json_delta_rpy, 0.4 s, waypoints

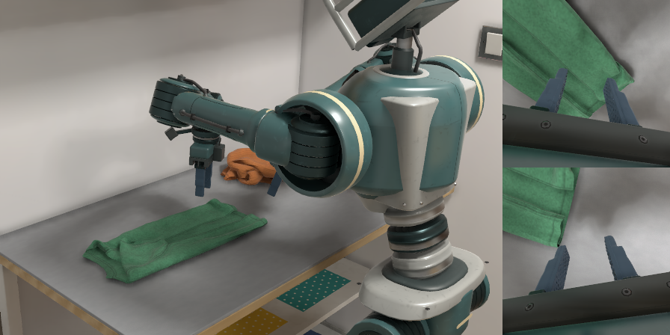R 407 -112 867, 30 12 -94, 49 -87 5, 48. L 518 28 869, 1 4 -100, 50 -87 -3, 49. Base. Camera -605 1113 1545, 62 -69 -37, -74 -68 4

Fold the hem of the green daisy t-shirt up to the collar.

{"right": {"position": {"x": -5.9, "y": 55.8, "z": -16.1}, "rotation": {"roll": 6.8, "pitch": -3.5, "yaw": -23.2}}, "left": {"position": {"x": 6.3, "y": -60.6, "z": -16.9}, "rotation": {"roll": 1.0, "pitch": 0.2, "yaw": -23.4}}, "base": {"forward": 0.0, "left": 0.1, "turn_left": 0.0}}
